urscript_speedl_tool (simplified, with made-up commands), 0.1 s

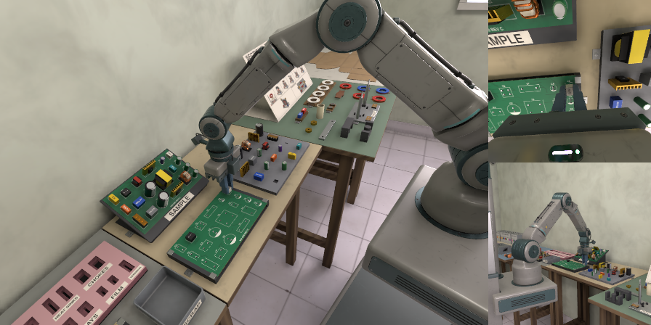R -100 556 579, 0 100 0, 51 0 86, 13. Base. Camera 1398, -6 63 78, 100 9 0

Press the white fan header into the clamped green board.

speedl(in_tool([0.000, 0.002, 0.037, 0.00, 0.00, 0.00]), a=5)
rq_move(255)
set_base([0.000, 0.000, 0.00])
